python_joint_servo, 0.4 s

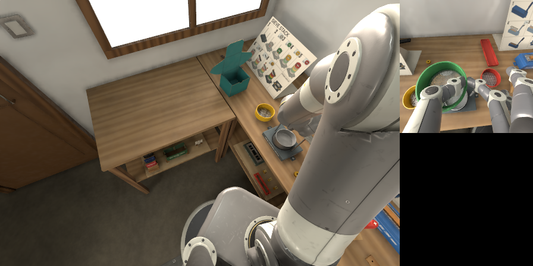R joints -43 19 -29 136 99 -33 61, 562 -26 247, 55 -46 -70, -67 -75 -3, 0, tips 0 -11 175, 30 96 176, 0 8 177, -30 94 176. Torso joints 844. Base. Camera -4 190 875, 41 24 -88, 51 -86 0
arm.servo_j([-0.758, 0.328, -0.511, 2.370, 1.728, -0.575, 1.059])
arm.gripper.move(0.000)
arm.move_thumb(0.000, -0.011, 0.175)
arm.move_index(0.030, 0.096, 0.176)
arm.move_middle(0.000, 0.008, 0.177)
arm.move_ring(-0.030, 0.094, 0.176)
torso.move(0.844)
base.move(0.000, 0.000, 0.000)

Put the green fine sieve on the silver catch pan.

arm.servo_j([-0.860, 0.424, -0.447, 2.363, 2.043, -0.725, 1.174])
arm.move_thumb(0.000, 0.012, 0.162)
arm.move_index(0.030, 0.096, 0.175)
arm.move_middle(0.000, -0.028, 0.155)
arm.move_ring(-0.030, 0.094, 0.177)
